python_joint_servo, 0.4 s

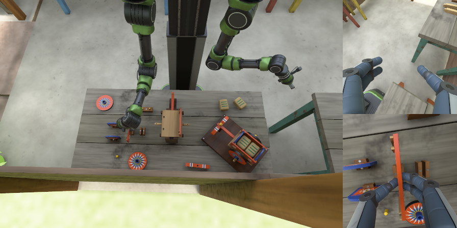R joints 10 4 99 -40 -99 -107, 462 -355 95, -8 2 -100, 5 100 2, 2, tips 0 -9 144, 12 10 146, -12 10 146. L joints 67 -12 132 1 -71 120, 172 624 234, -36 55 -76, 90 42 -12, 73, tips 0 46 145, 12 -45 146, -12 -44 146. Torso joints 728. Base. Camera 811 -57 1302, -35 -2 -94, -2 100 -2
right.servo_j([0.169, 0.073, 1.726, -0.694, -1.732, -1.862])
right.gripper.move(0.002)
right.move_thumb(0.000, -0.009, 0.144)
right.move_index(0.012, 0.010, 0.146)
right.move_middle(-0.012, 0.010, 0.146)
left.servo_j([1.172, -0.216, 2.305, 0.018, -1.238, 2.101])
left.gripper.move(0.073)
left.move_thumb(0.000, 0.046, 0.145)
left.move_index(0.012, -0.045, 0.146)
left.move_middle(-0.012, -0.044, 0.146)
torso.move(0.728)
base.move(0.000, 0.000, 0.000)

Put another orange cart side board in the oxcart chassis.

right.servo_j([0.222, -0.054, 2.014, -0.502, -1.825, -1.477])
right.gripper.move(0.000)
right.move_thumb(0.000, 0.012, 0.132)
right.move_index(0.012, -0.008, 0.137)
right.move_middle(-0.012, -0.008, 0.138)
left.gripper.move(0.074)
left.move_thumb(0.000, 0.045, 0.145)
left.move_middle(-0.012, -0.045, 0.146)
